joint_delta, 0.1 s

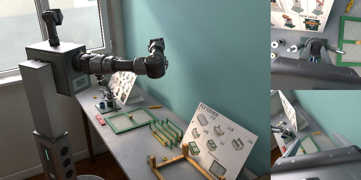R joints 89 80 -76 116 -60 4 -86, 524 -414 383, 55 38 -74, 57 -82 0, 110. L joints 79 13 -101 108 -65 -34 -39, 486 16 151, 33 -25 -91, -60 -80 0, 34. Torso joints 854. Base. Camera -925 -1329 1002, 72 56 -41, 58 -81 -7

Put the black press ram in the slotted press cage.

R493497497505508495499460 L507502502512490503514501 B500500500
